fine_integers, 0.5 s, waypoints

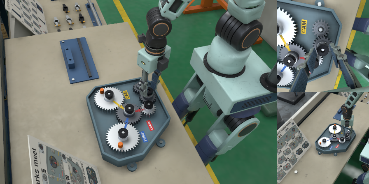R 299 -32 101, 0 0 -100, -91 -41 1, 40. Base. Camera 605 551 828, -27 -60 -75, -94 34 7
29857,-3186,10124,26371,-16976,-34,3981,0,0,0

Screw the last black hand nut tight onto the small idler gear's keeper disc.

29859,-3185,10137,26370,-16977,-34,1821,3,1,0
